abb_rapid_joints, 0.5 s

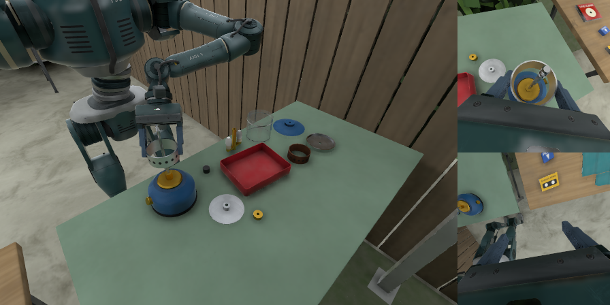R joints 153 -12 118 104 30 75 113, 323 -446 453, 0 0 -100, 0 -100 0, 110. L joints 80 28 -102 126 31 -68 77, 409 -18 196, 55 -38 -74, -57 -82 0, 80. Torso joints 438. Base. Camera 858 -179 570, -58 50 -65, 65 76 0
T_ROB_R: MoveAbsJ [153.4,-12.2,118.4,104.3,30.1,74.9,113.5], vmax, fine, tool0;
T_ROB_R: g_MoveTo 110.0;
T_ROB_L: MoveAbsJ [79.6,27.5,-102.0,125.7,31.4,-68.2,76.8], vmax, fine, tool0;
T_ROB_L: g_MoveTo 79.8;
Set_torso [437.9];
Set_base [0.0,0.0,0.0];

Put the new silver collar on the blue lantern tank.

T_ROB_R: MoveAbsJ [153.3,-12.2,118.4,104.4,30.2,74.7,113.4], vmax, fine, tool0;
T_ROB_L: MoveAbsJ [70.3,26.2,-107.9,118.1,18.4,-62.5,79.5], vmax, fine, tool0;
T_ROB_L: g_MoveTo 71.9;
Set_torso [438.8];
